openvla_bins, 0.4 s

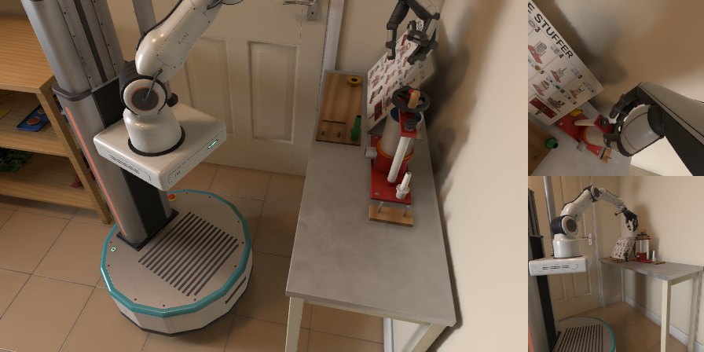R 394 -343 1059, -17 88 45, 97 22 -6, 36, tips 22 38 177, 34 95 178, 9 95 178, -14 57 94, -30 55 84. Base. Camera 1594, -1 -70 -71

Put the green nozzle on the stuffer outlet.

100 126 136 72 125 125 66 128 128 128 128 128 128 128 128 128 128 128 128 128 128 128 128 128 128
